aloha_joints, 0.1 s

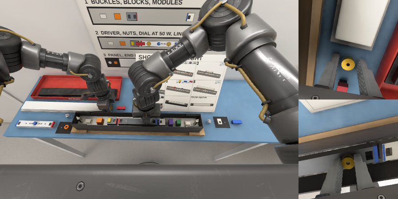R joints 98 -9 -119 110 -59 -3 27, 369 12 926, 0 0 -100, -1 -100 0, 21. L joints 89 27 -122 104 -58 -8 74, 471 215 863, -1 0 -100, 100 -2 -1, 31. Torso joints 813. Base. Head 0 57. Camera 120 0 1495, 54 0 -84, 0 -100 0
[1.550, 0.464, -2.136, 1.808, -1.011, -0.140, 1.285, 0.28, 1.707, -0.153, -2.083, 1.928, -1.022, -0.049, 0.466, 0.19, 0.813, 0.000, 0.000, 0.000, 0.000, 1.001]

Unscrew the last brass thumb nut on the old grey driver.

[1.550, 0.464, -2.137, 1.805, -1.010, -0.138, 1.283, 0.28, 1.738, -0.170, -2.123, 1.926, -0.969, -0.032, -0.015, 0.11, 0.813, 0.000, 0.000, 0.000, 0.000, 1.000]
